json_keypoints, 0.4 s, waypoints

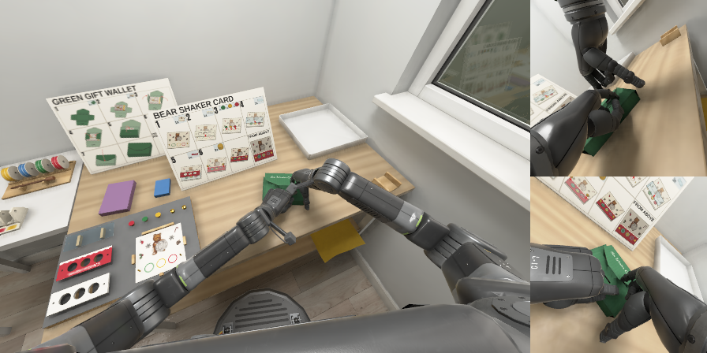R 444 -177 848, -6 -1 -100, 97 24 -6, 72, tips 15 -12 123, 15 105 124, 6 44 74, -10 40 66, -21 39 59. L 428 -124 805, 33 -26 -91, -72 55 -42, 0, tips 33 -78 94, 29 -110 121, 5 -40 64, -10 -37 58, -22 -37 54. Base. Head -7 50. Camera 72 -10 1429, 62 -7 -78, -12 -99 0
{"right": {"points": [451.5, -175.3, 967.9, 399.9, -187.8, 851.0, 488.7, -166.2, 845.4], "thumb": [14.8, -12.3, 123.0], "index": [15.3, 105.0, 123.9], "middle": [6.1, 43.5, 74.5], "ring": [-9.9, 40.2, 66.4], "little": [-21.0, 38.8, 59.4]}, "left": {"points": [388.0, -92.6, 914.0, 420.5, -118.3, 800.9, 434.8, -129.4, 809.3], "thumb": [32.9, -78.0, 94.2], "index": [28.7, -110.0, 121.0], "middle": [5.1, -40.1, 63.6], "ring": [-9.9, -37.5, 58.4], "little": [-22.2, -37.4, 54.5]}, "base": [0.0, 0.0, 0.000], "head": [-0.115, 0.879]}

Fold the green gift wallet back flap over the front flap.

{"right": {"points": [451.5, -175.6, 966.0, 400.5, -188.1, 849.4, 486.2, -167.1, 843.2], "thumb": [15.0, -11.6, 123.8], "index": [15.3, 98.0, 125.9], "middle": [6.1, 43.7, 75.1], "ring": [-9.8, 40.3, 66.9], "little": [-21.5, 38.5, 59.3]}, "left": {"points": [394.1, -79.3, 935.9, 424.5, -103.9, 822.0, 438.7, -115.5, 830.0], "thumb": [32.9, -77.8, 94.2], "index": [27.7, -101.9, 124.0], "middle": [5.2, -40.1, 63.5], "ring": [-10.0, -37.5, 58.3], "little": [-22.0, -37.4, 54.5]}, "base": [-0.1, 0.0, 0.000]}
